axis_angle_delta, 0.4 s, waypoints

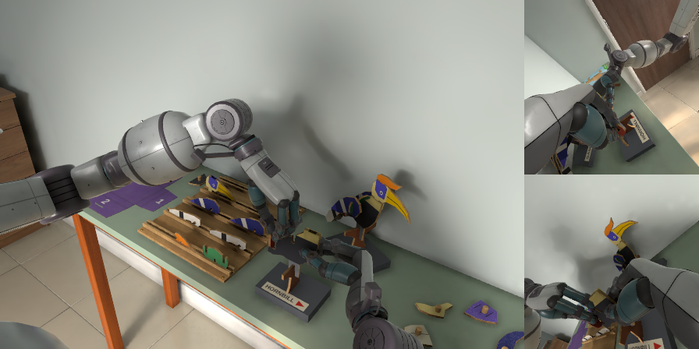R 696 -129 139, 7 99 -8, 100 -8 -5, 1, tips 21 45 153, 33 65 155, 9 67 154. L 694 -39 151, 7 -7 -100, 3 100 -6, 0, tips 21 -47 153, 33 -67 154, 10 -67 155. Base. Camera 115 -422 697, 70 51 -51, 59 -80 1

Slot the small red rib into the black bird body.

right position: 0.0 0.0 0.0; gripper: 0.0; thumb: 0.3 1.7 -0.6; index: -0.3 -1.2 -0.5; middle: -0.1 -0.6 -0.3
left position: 0.0 0.0 -0.5; thumb: 0.2 -2.7 -1.0; index: -0.2 1.1 -0.4; middle: -0.2 1.4 -0.8
base: 0.0 0.0 0.0
